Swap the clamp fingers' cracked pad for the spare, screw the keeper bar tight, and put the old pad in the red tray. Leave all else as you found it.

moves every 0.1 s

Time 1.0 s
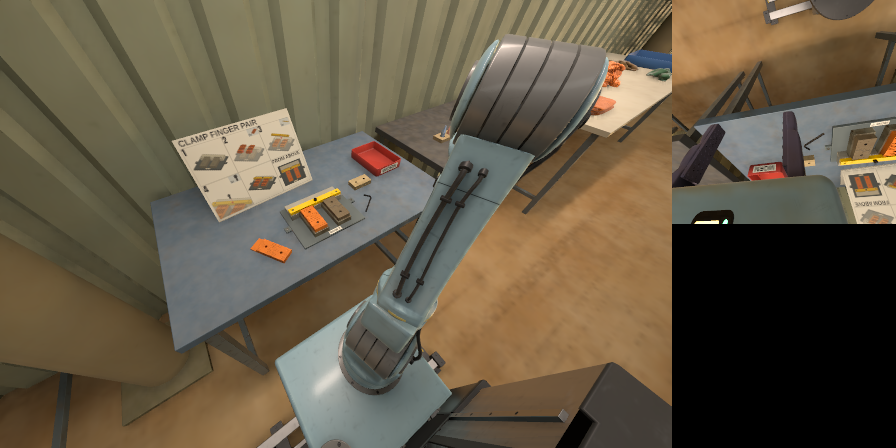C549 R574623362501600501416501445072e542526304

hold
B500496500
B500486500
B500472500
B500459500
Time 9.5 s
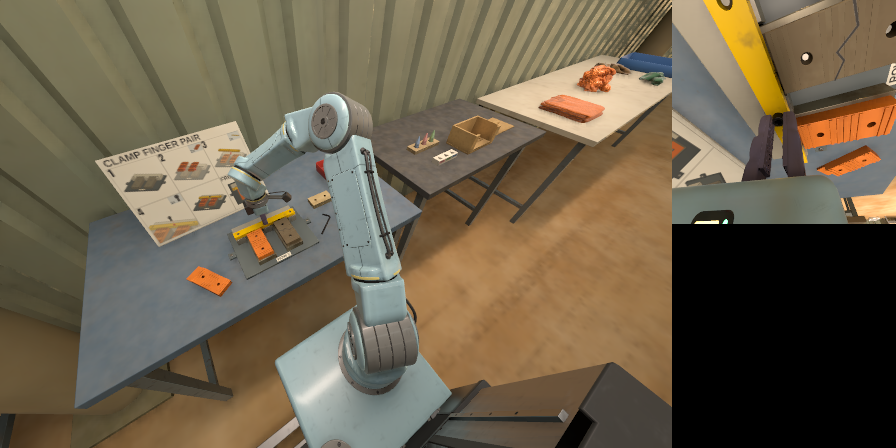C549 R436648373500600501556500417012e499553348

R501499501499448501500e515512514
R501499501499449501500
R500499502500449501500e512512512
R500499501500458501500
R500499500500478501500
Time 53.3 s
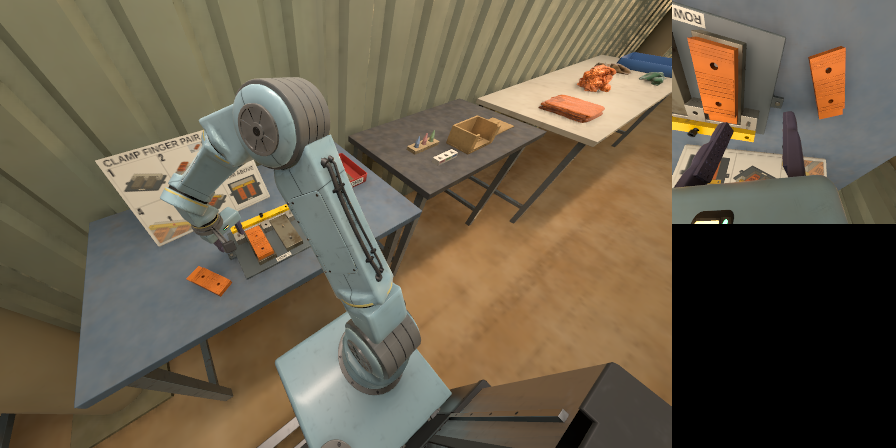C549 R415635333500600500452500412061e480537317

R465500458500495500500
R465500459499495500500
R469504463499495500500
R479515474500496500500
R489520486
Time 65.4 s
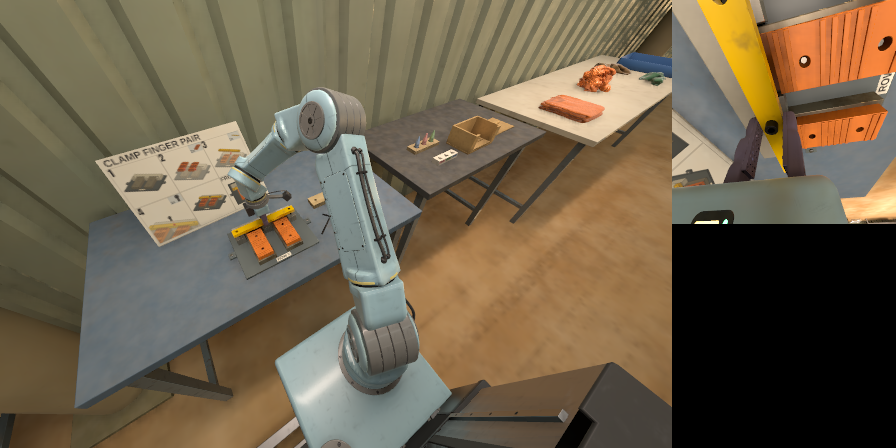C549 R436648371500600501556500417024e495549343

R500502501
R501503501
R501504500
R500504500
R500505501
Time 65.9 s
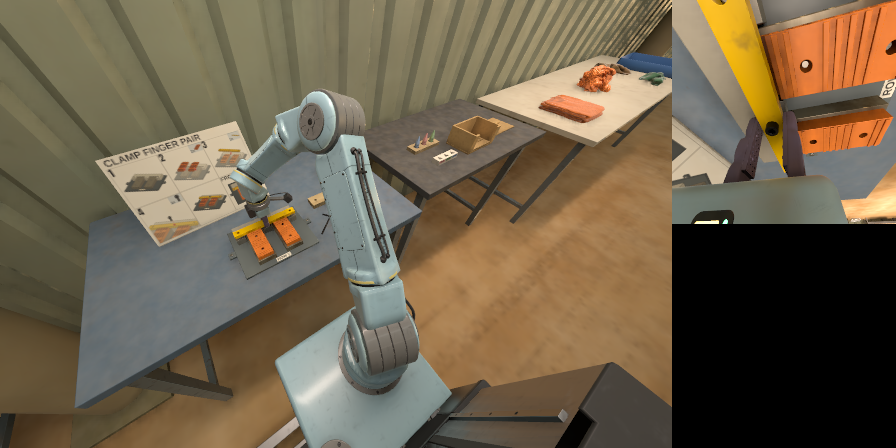C549 R436650371500600500556500417024e495550344

R500504501
R500503500
hold
hold
R500499500
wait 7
R500500500500500500510
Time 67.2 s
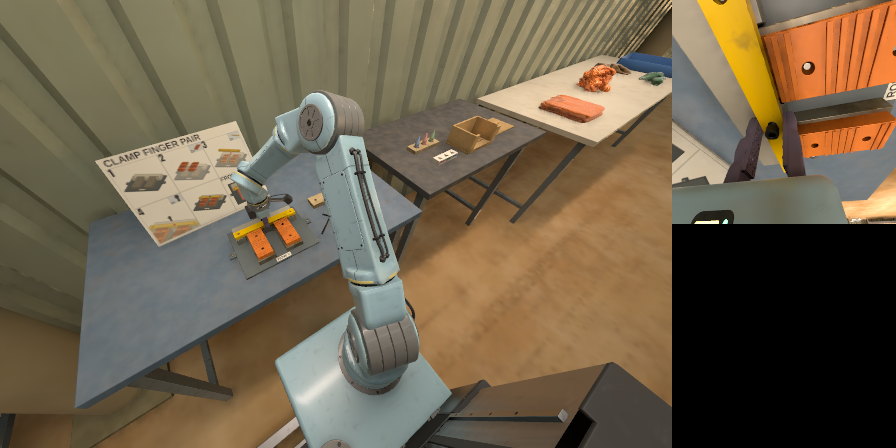C549 R436651372500600500555500417024e495551344

R500500500500500500506
hold
hold
hold
R501497499
R502493499
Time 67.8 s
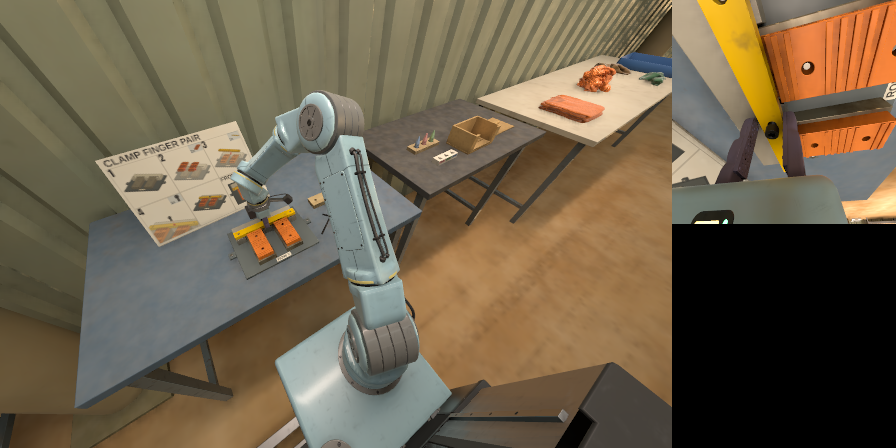C549 R436651371500600500555500417030e495550344

R500490501
R497491504
R497495504
R499498502499500500500
hold
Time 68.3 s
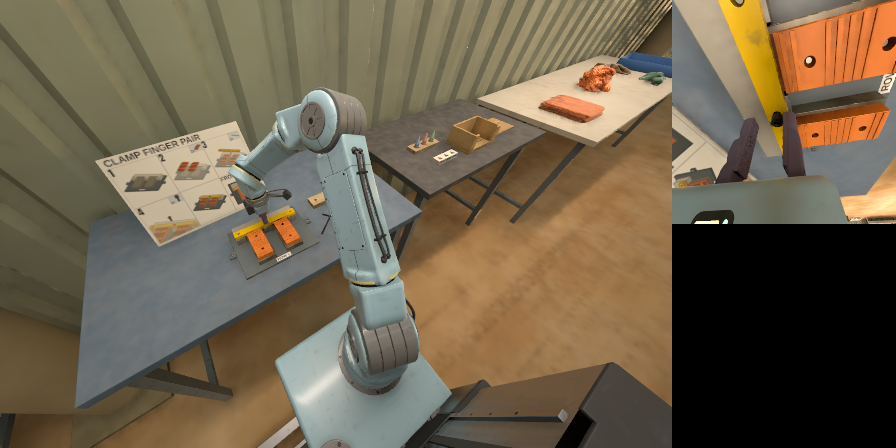C549 R436647373500600500555500417030e495550344

hold
R500500500500500500470
hold
hold
hold
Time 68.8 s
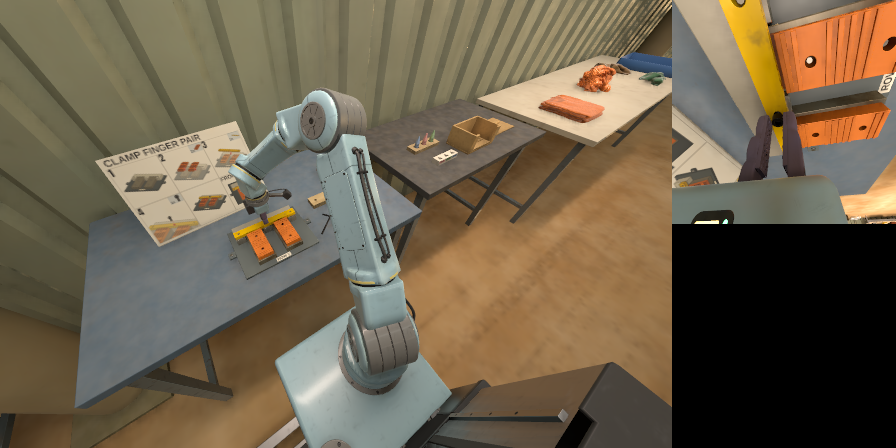C549 R436647373500600500555500417013e496550344

hold
hold
R500500499500501500500
R499501499500516500500
R497501498500537499500
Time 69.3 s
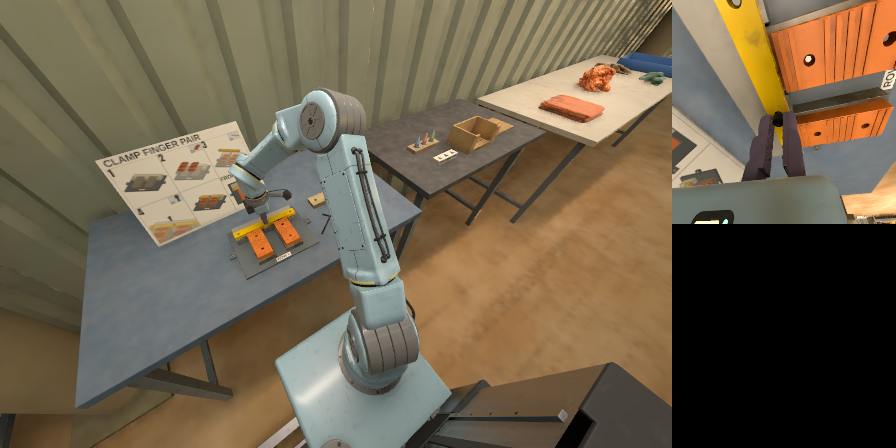C549 R435647373499600500547500412012e495549343

R496502499501551499500
R496502499501555499500
R496502500500556499500
R496502501500556499500
R497502502500556500500
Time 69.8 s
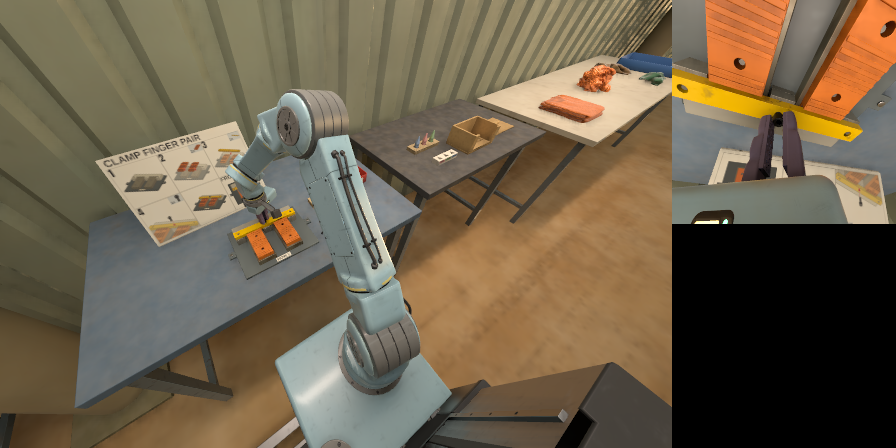C549 R434647373500600500450500413012e486547336

R497502502500557500500e487499491
R498502503500557499500
R498502503500556499500
R499501503501557499500
R500499503501556500500
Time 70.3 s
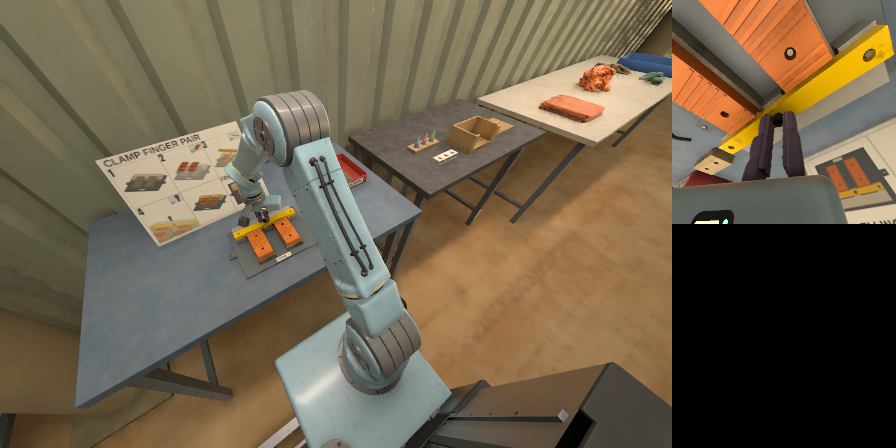C549 R433647374500600500400500501012e479546330

R500498503500542500500
R500498502500519500500
hold
hold
R500500500500500500500
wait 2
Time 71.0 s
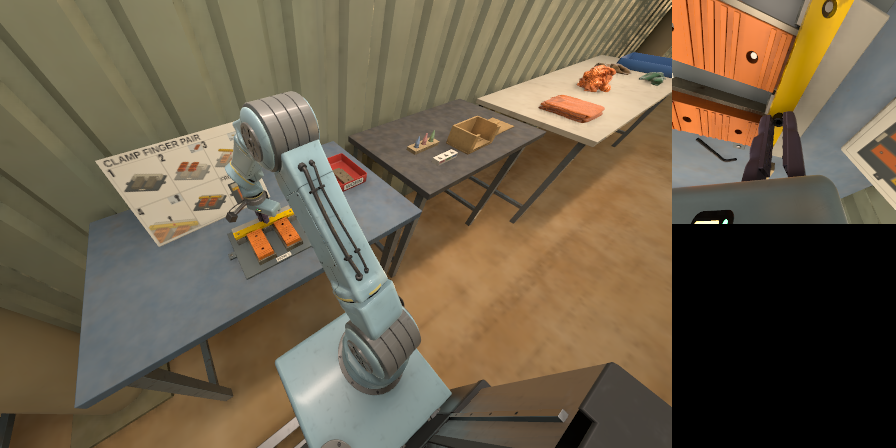C549 R433647374500600500408500539012e476546328

hold
R500500500500500500510
R500500500500500500509
hold
hold
R501499500
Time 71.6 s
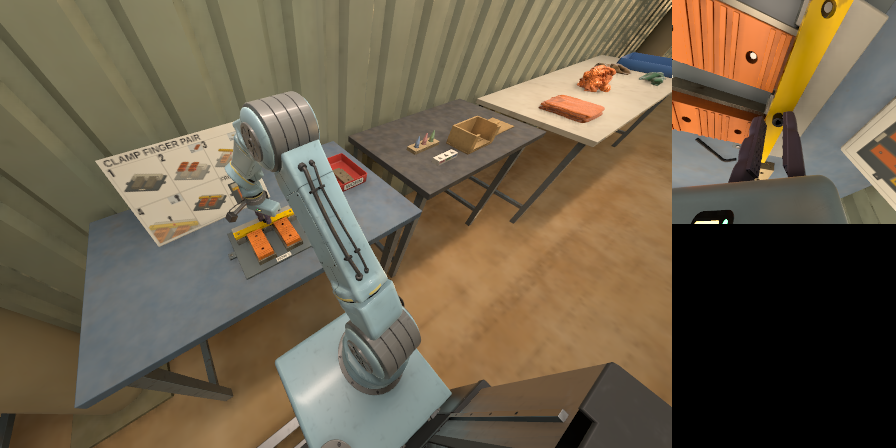C549 R433647374500600500408500539021e476546328

R501489501500499500500
R503479502
R519479506500499500500
R537487511500499500500
R548493512500498500500
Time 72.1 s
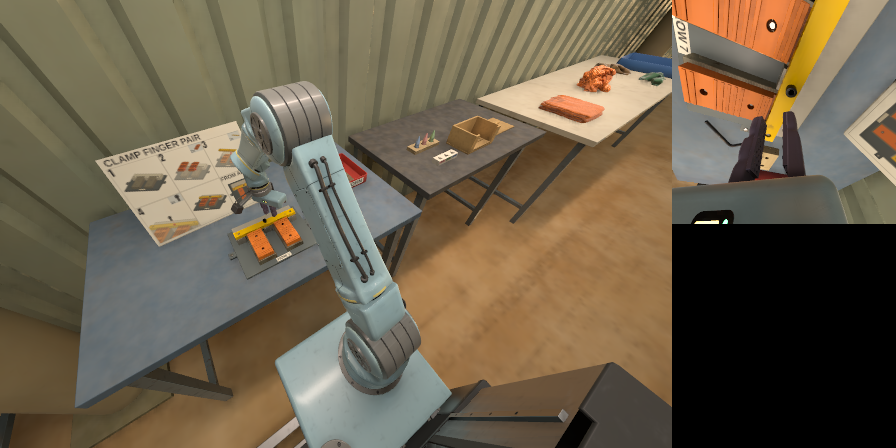C549 R442640377500600500407500537021e483541326

R550496512500498500500
R551498512500498500500
R551498513500498500500
R550497512
R549498512500499500500
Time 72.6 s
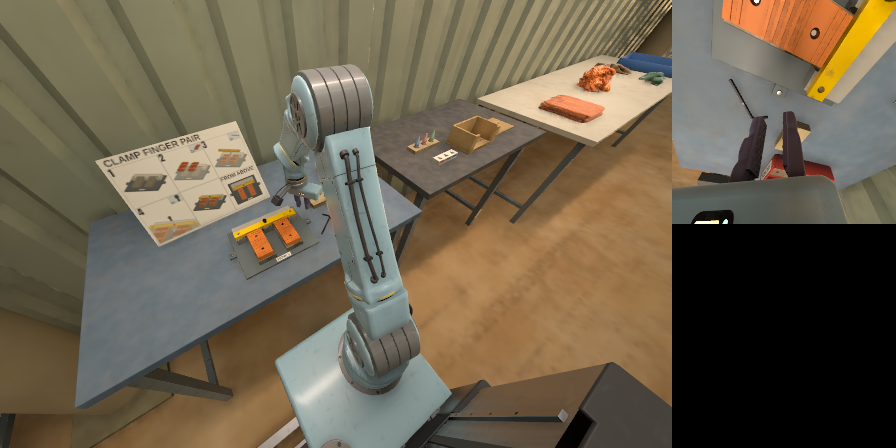C549 R469638384500600500406500534021e497537327

R549503512500498500500
R545511510
R529521507
R511528503
R501521500
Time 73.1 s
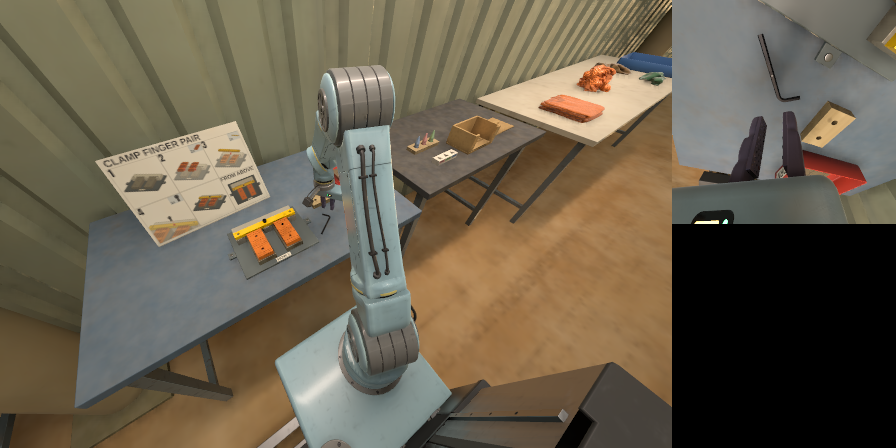C549 R487646388500600500405500532021e504539333

R500508500
hold
R500500500
R500501499
R499510494500499500500
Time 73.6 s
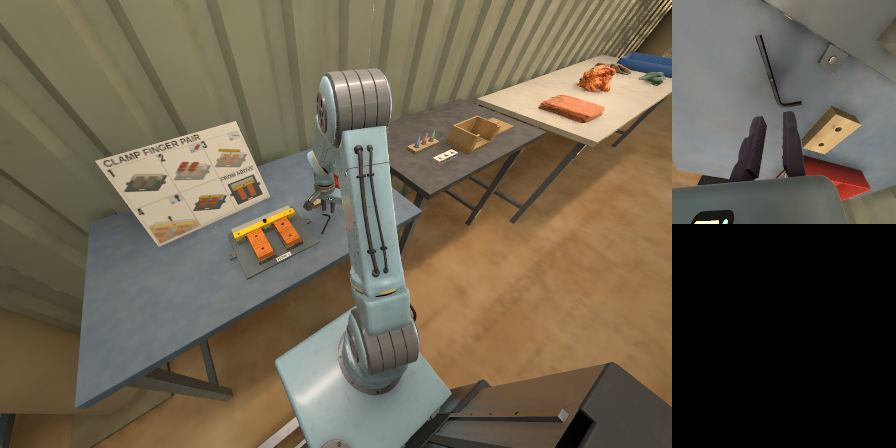C549 R487648388500600500405500532021e504540334

R497520489
R498525489
R501525492500500499500
R502519496
R501511499
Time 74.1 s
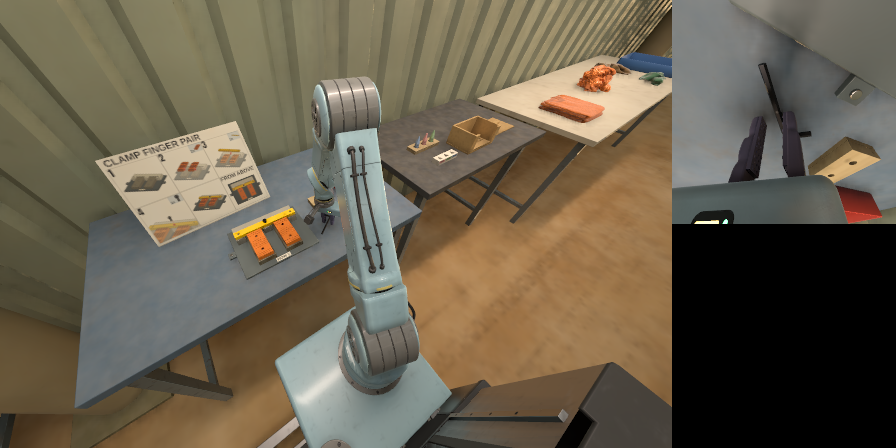C549 R487660384501600500405501532021e501544338

R500504500
hold
hold
R500501500500500500479
hold
hold
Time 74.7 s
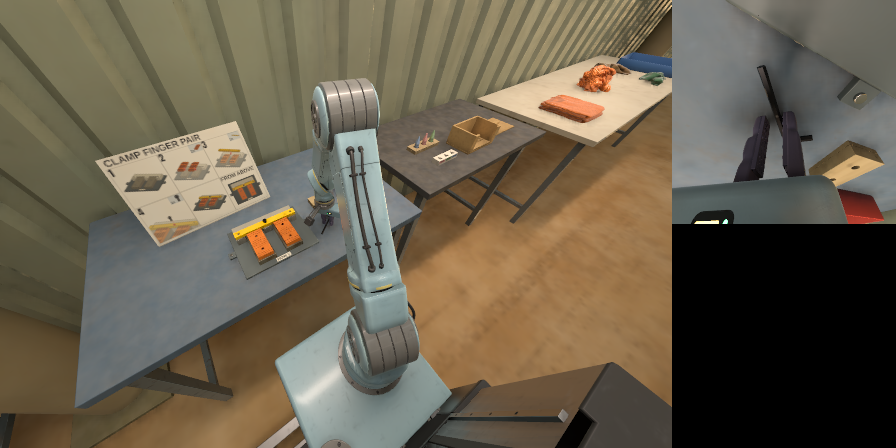C549 R487661384501600500405500532012e501544339

hold
hold
hold
R500495500499499499500
R499482500499498498500
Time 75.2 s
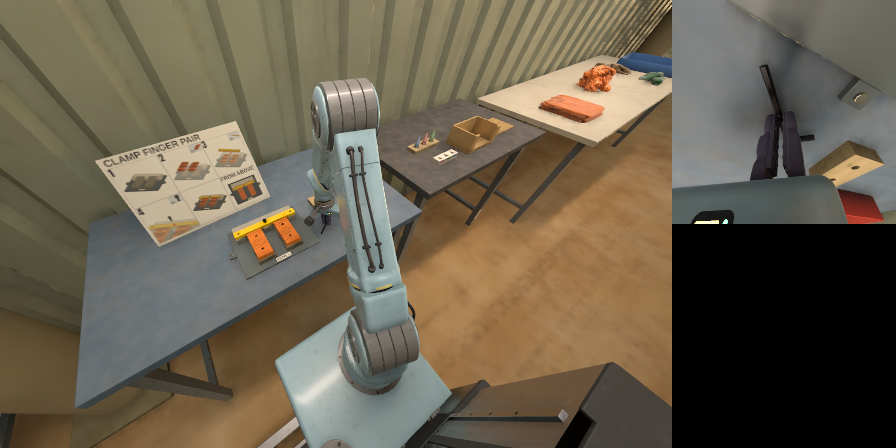C549 R487660384501600500405501531006e501544339

R497468498498494492500
R494458495495487481500e478488476
R490454494494481471500
R487453494496479466500
R481459492498478465500
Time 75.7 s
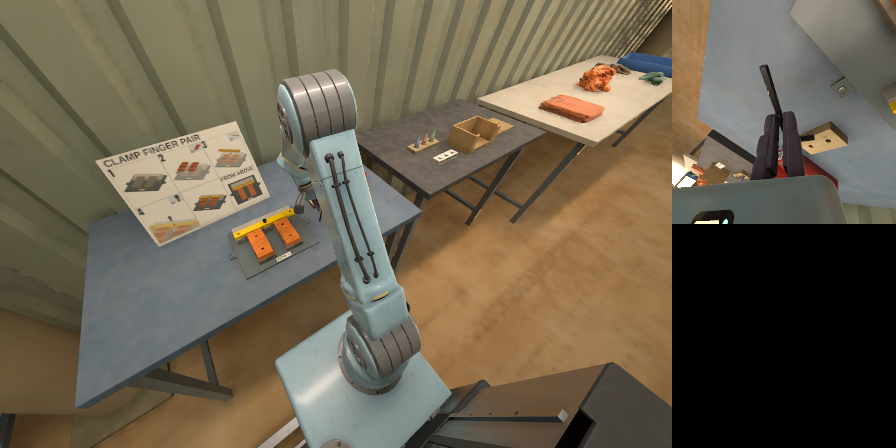C549 R483639381538592498408538506006e488539326

R472468490501477464500
R465478489504478464500
R459486487507478466500
R455491486509478467500
R454494486512479469500
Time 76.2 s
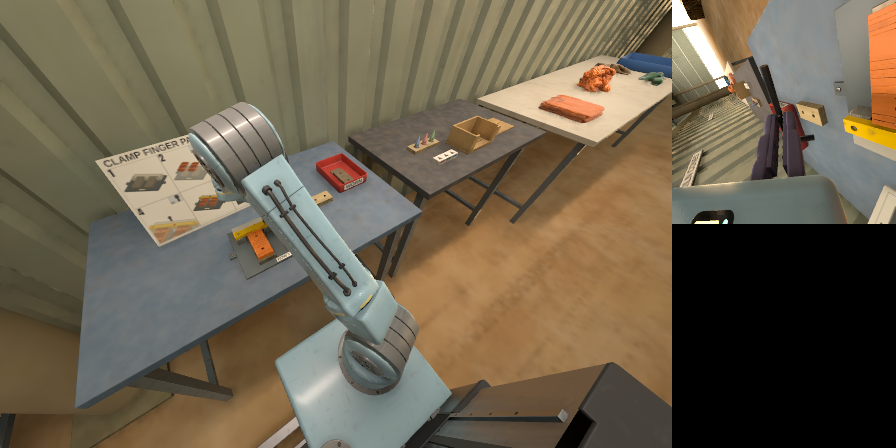C549 R464627375580551530452586482006e461547313

R453496486514479471500
R453497485516480473500
R458503487515483477500
R470513491511488484500
R486521496506493491500
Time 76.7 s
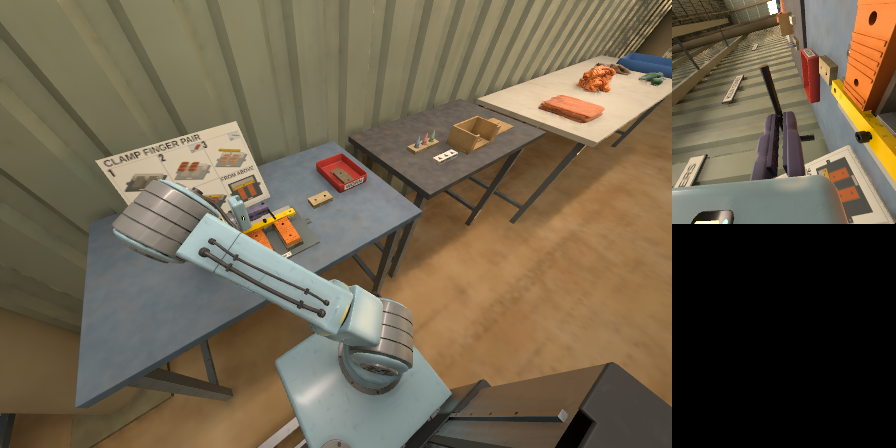C549 R442628368578503562497600498006e437565297

R495524499
R499520499
R500510500
R500502500
hold
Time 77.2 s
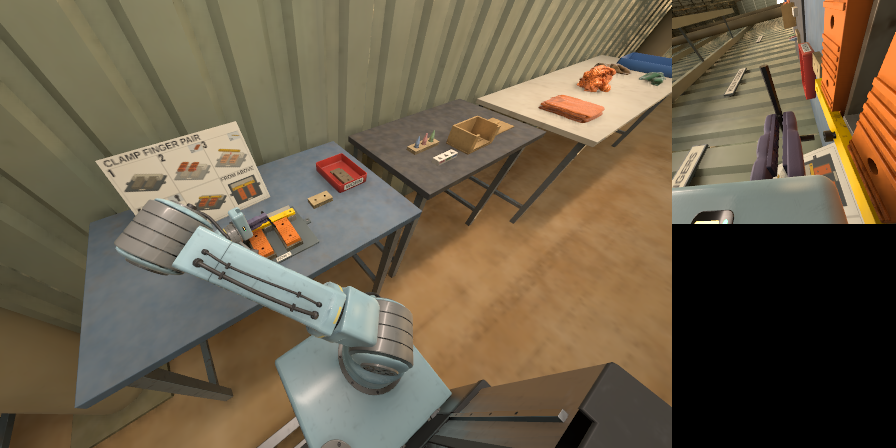C549 R441636367577500564500600500006e433572297

hold
R500503500e501501504
R499505500
R499506500
R500504499
hold
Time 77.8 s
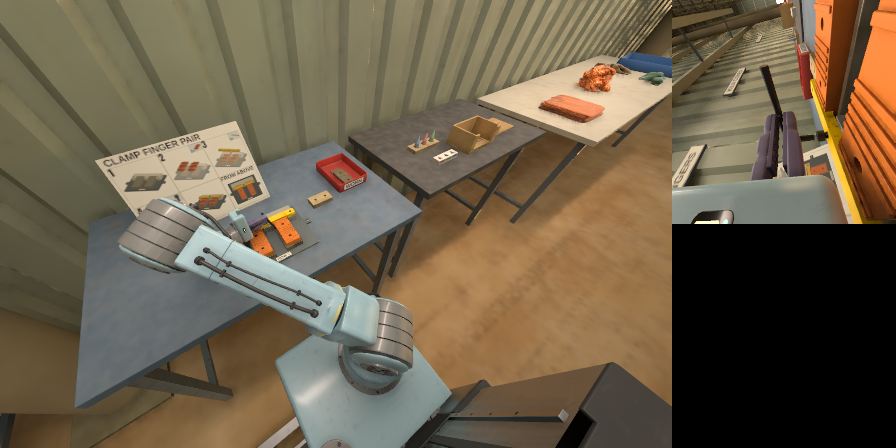C549 R441638367576500564500600500006e433573298

R500501500
R500501500
hold
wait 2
R500501500
R500502500
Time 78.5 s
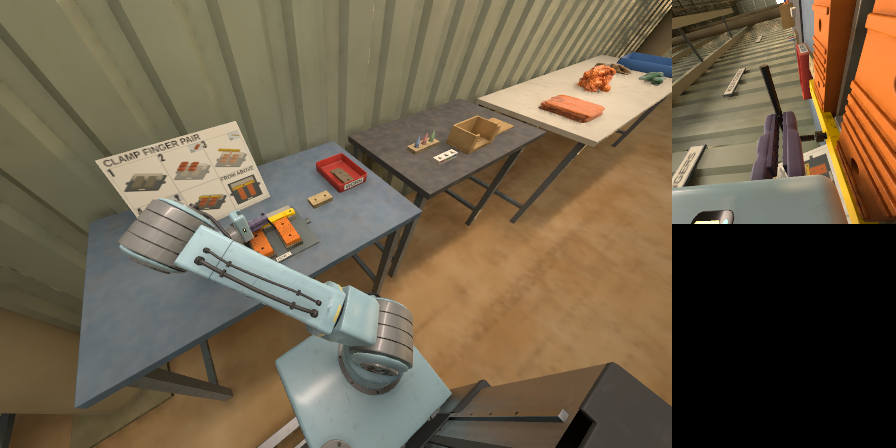C549 R441639367577500564500600500006e433573298

R500502500
R500502500
R500503500
R500503500
R500502500
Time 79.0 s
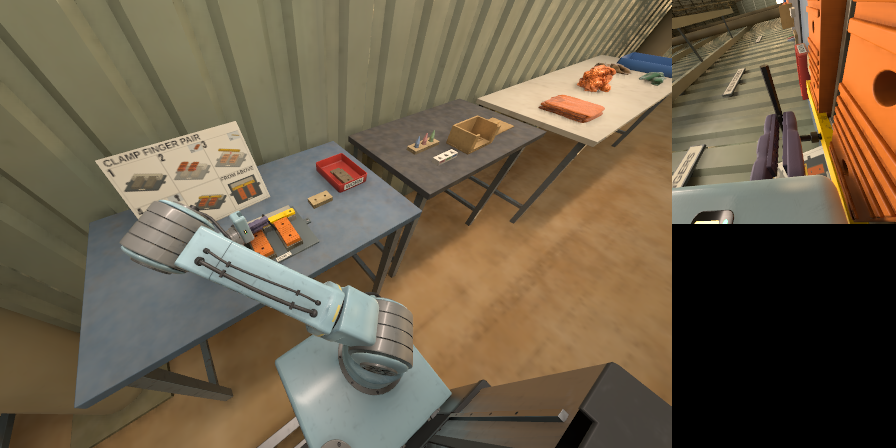C549 R441640367577500564500600500006e432574299

hold
hold
R500500500500500500510
R500500500500500500509
hold
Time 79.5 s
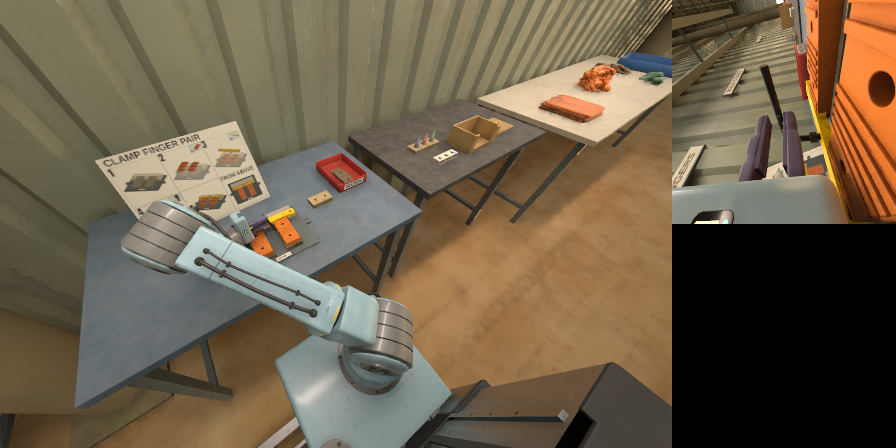C549 R441640367577500564500600500016e432575299

hold
R500500499
R496502496
R492502493498500502500
R493496494490502513500
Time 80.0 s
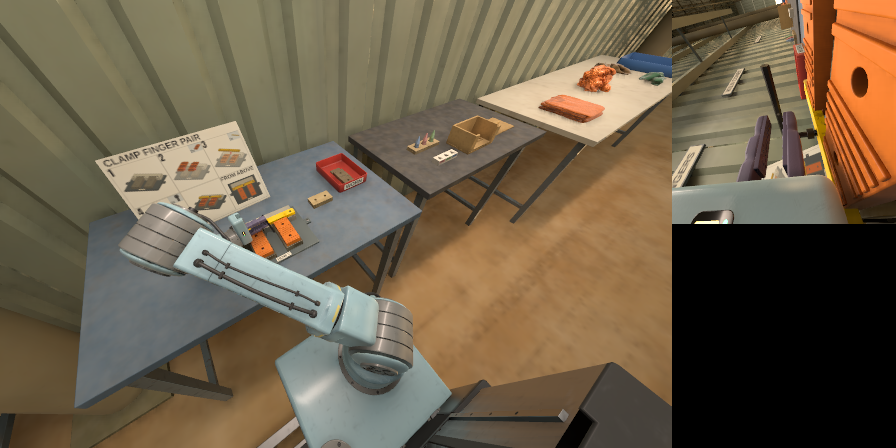C549 R439641366576501564499600499015e432575298

R496490496481505525500
R499486498475506532500
R500488498474506534500
R505492502475506536500
R510497506476506536500
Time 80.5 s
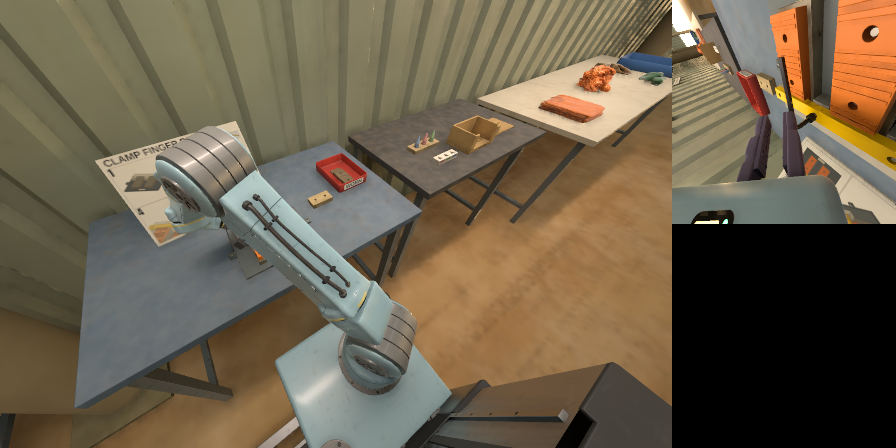C549 R439635365562565543446576463015e458548310

R512500508477506534500
R511500508479505532500
R510502508482505531500
R510506507483505529500
R508510506485504526500
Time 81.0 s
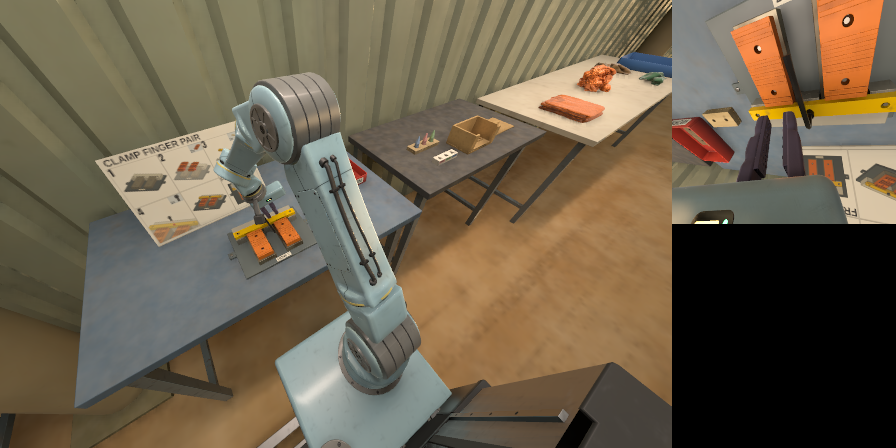C549 R444636369514599508414516452015e486537322

R505519504491503516500
R503525502
R500519500499500501500
R501507500
hold
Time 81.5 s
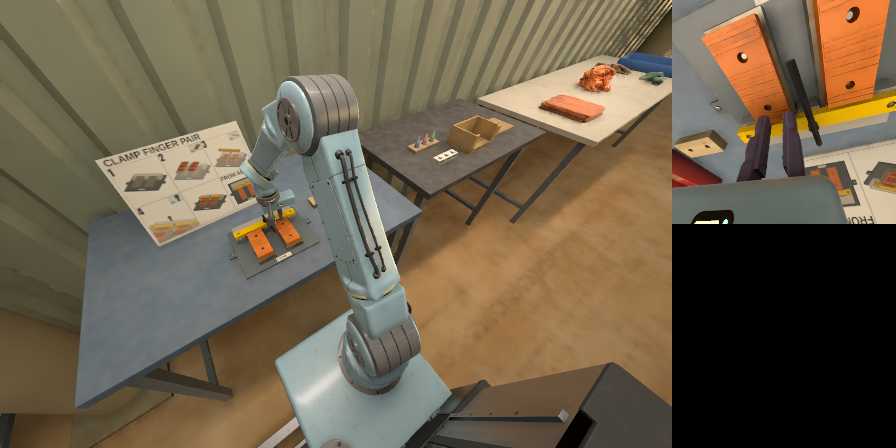C549 R446644370500600500412500453015e490540329

hold
hold
hold
R486501486500500500485
R470501475
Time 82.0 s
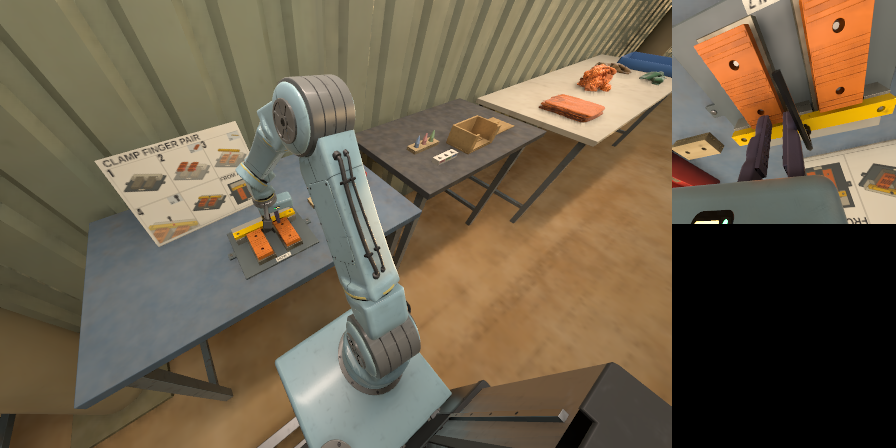C550 R443644368500600500412500453014e489539327

R458501483501500500500
R454501503
R461501525
R476501540
R500501546e501520527
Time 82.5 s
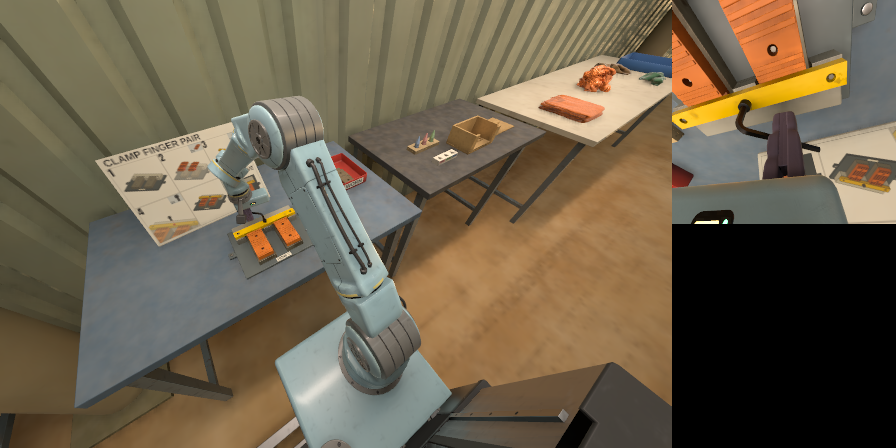C549 R424644375500600500412500453000e477548332

R521500543
R539499526
R548500506
R544500482
R531499463
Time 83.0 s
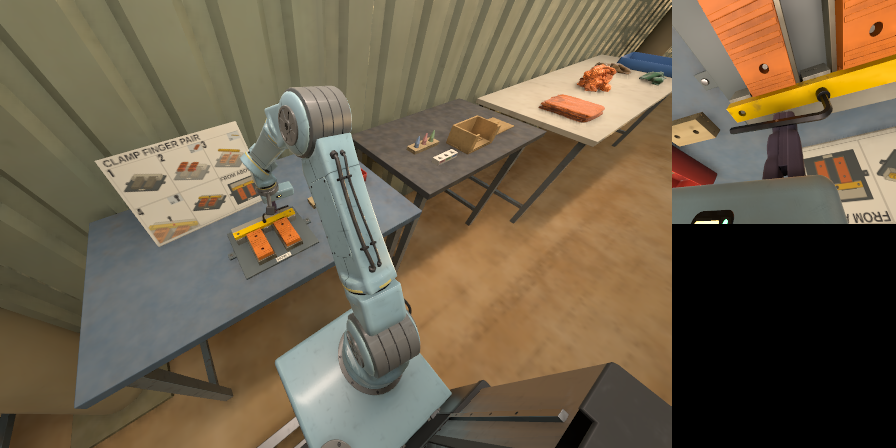C550 R444644379500600500412500453000e488545335

R508499452
R486500454
R465501468
R453500486
R453501511
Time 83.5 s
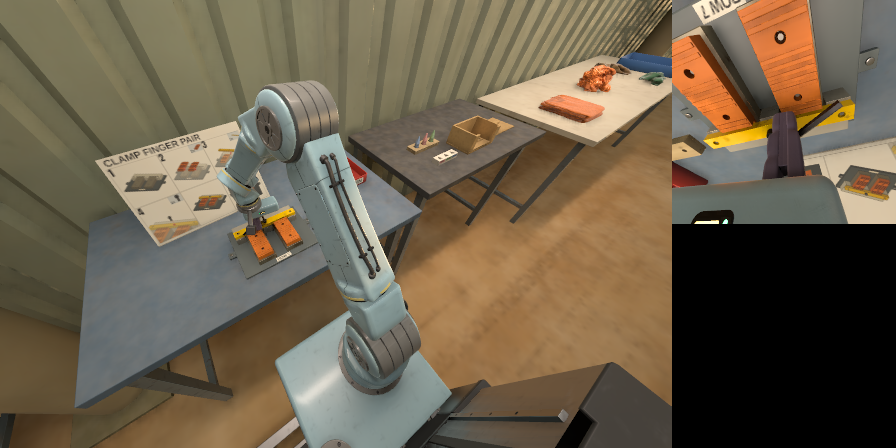C549 R430644363500600500412500453000e483541326

R461501532
R483501546
R506501549
R531500539
R546500523
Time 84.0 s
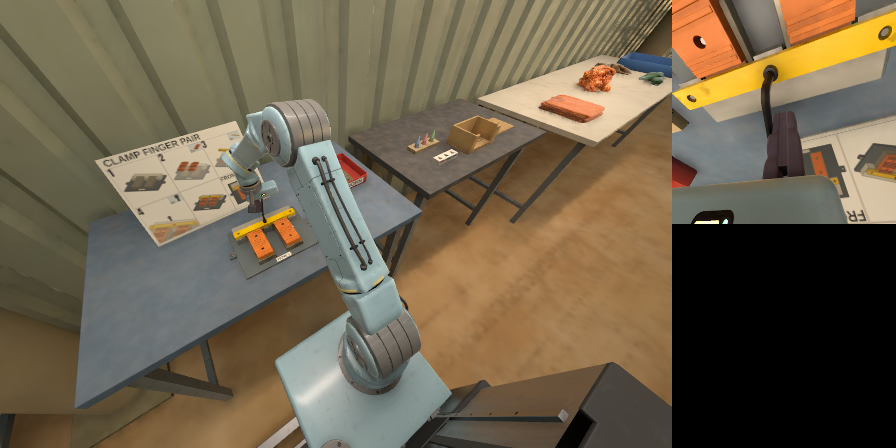C550 R432645385500600500412500453000e480551337

R550499497
R543500474e529475485
R523499456
R502499449
R476500456
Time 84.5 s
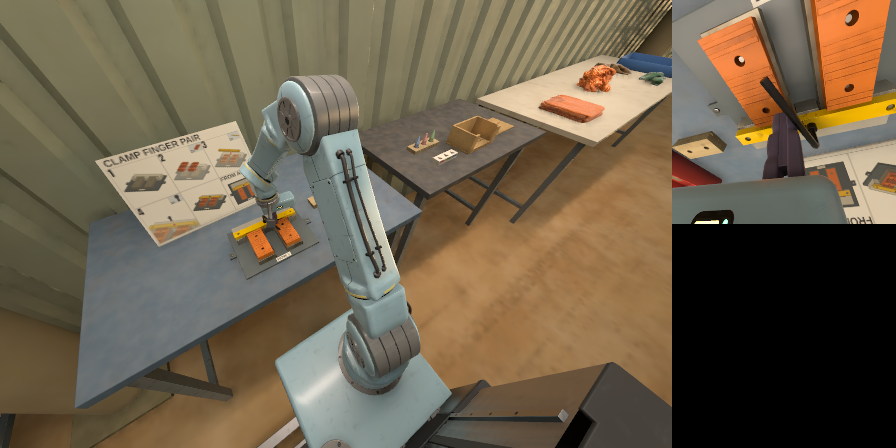C549 R444645367500600501412500453000e490540329

R458501471
R450502496
R453501519
R469501540
R489501550
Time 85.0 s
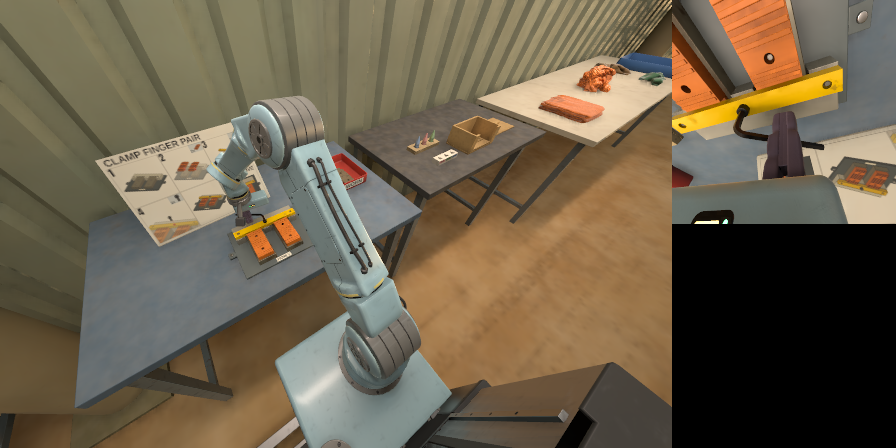C549 R423645374500600500412500453000e477548332

R516500547
R537500536
R549499512
R550499489
R537499466
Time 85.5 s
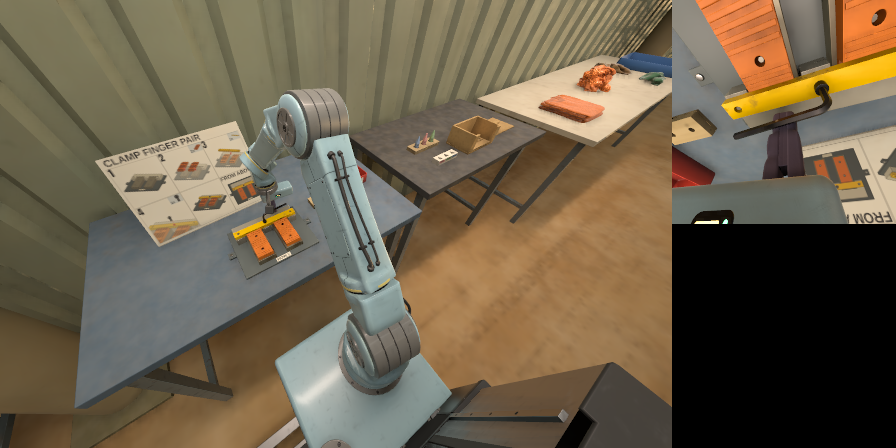C549 R444645381500600500412500453000e487546336

R518500452
R492500450
R470500459e485495484
R454501480
R449501503
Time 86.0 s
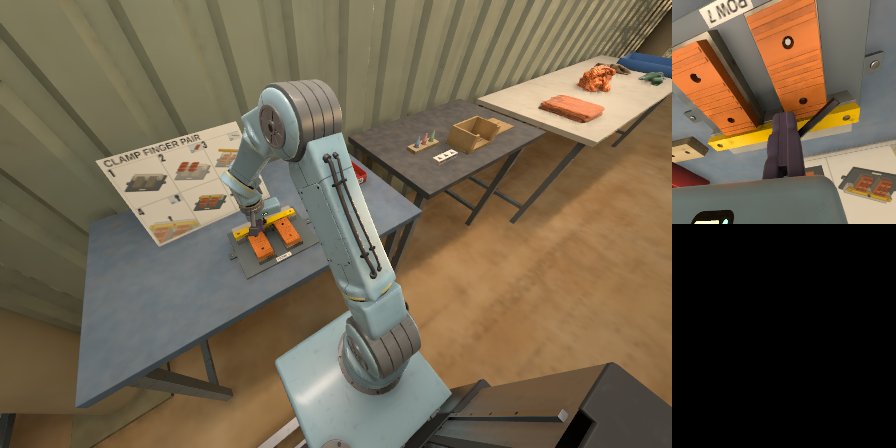C549 R432645363500600501412500453000e484541327

R458501527
R475501544
R501501551
R523501546
R542499527
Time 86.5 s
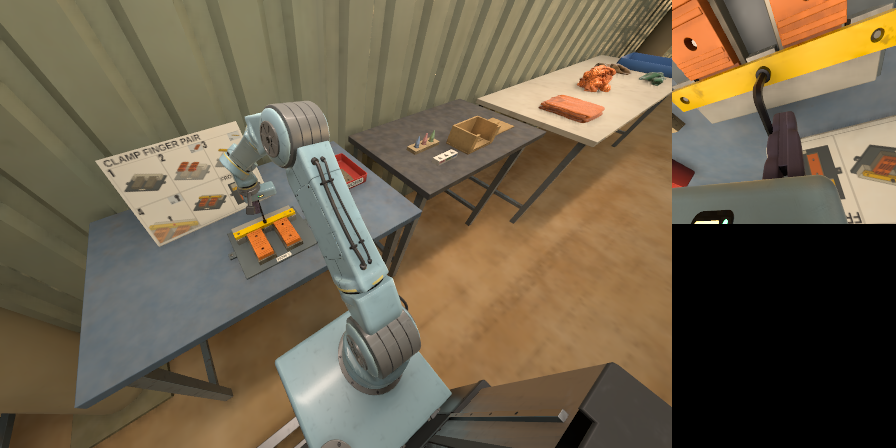C549 R430645384500600500412500453000e479552338

R549500509
R534499500
R513500500
hold
hold
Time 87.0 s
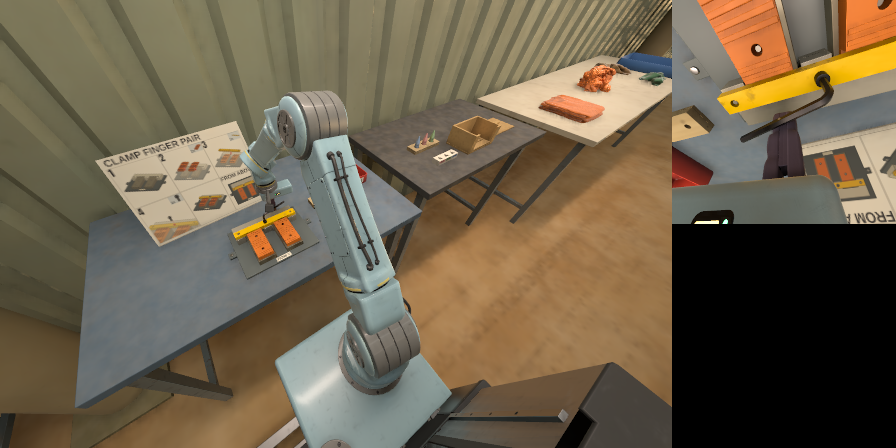C549 R441645385500600501412500453000e487548338

R508500498
R516500497
R520500494
R519500491
R518500487
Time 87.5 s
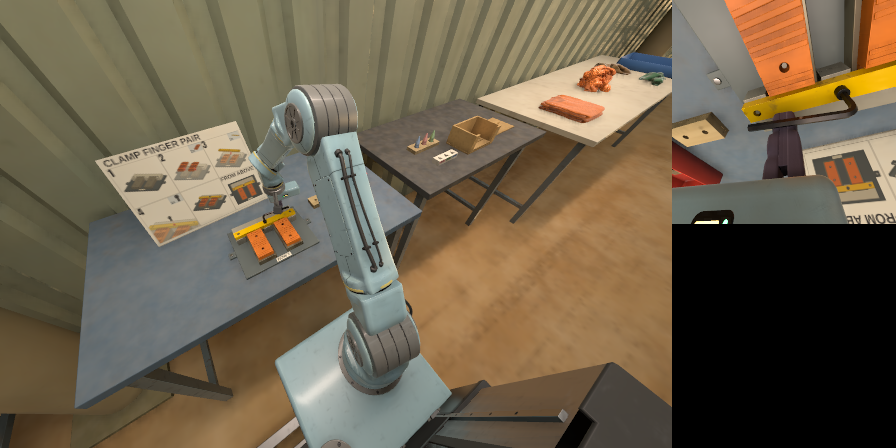C550 R447645383500600501412500453000e491545336

R518500485
R517500481
R515500478
R509500476
R503500474
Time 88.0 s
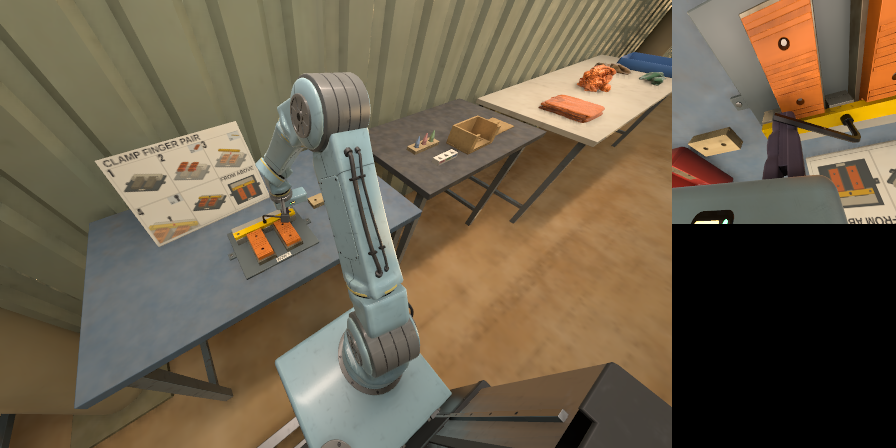C550 R454645374500600501411500454000e495539330

R498500472
R495500472
R491501472
R489501472e497497492
R485501473e495498493
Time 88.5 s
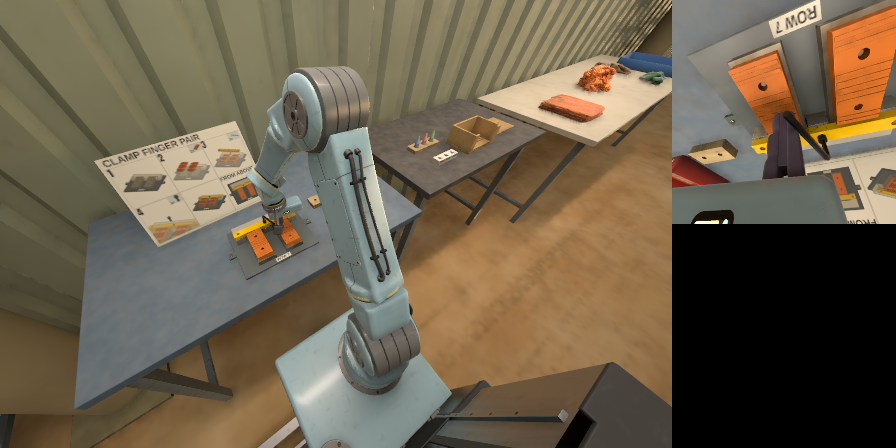C550 R451645363500600501411501454000e493536325

R485501476
R487501481
hold
hold
hold
R491500488
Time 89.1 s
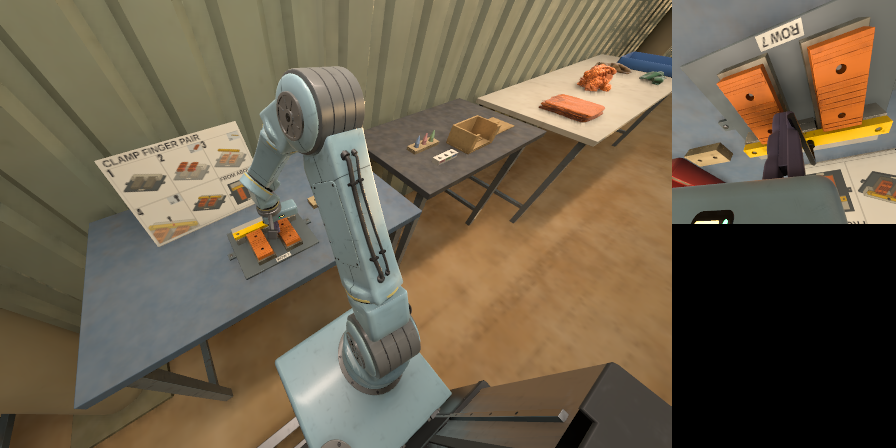C550 R448645360500600501411501454000e492536323

R487500485499500500500
R485500484
R484500485
R483500485
R482501485
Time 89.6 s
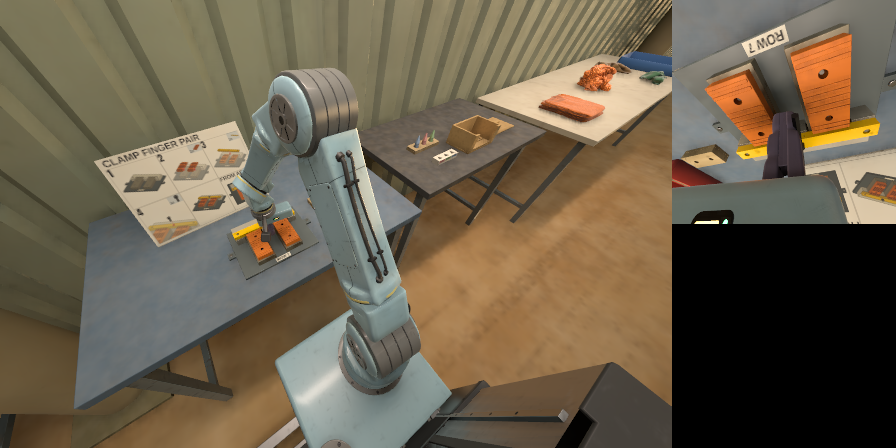C550 R444645358500600501411501455000e489536322

hold
hold
hold
R486500488499499501500
R483500487
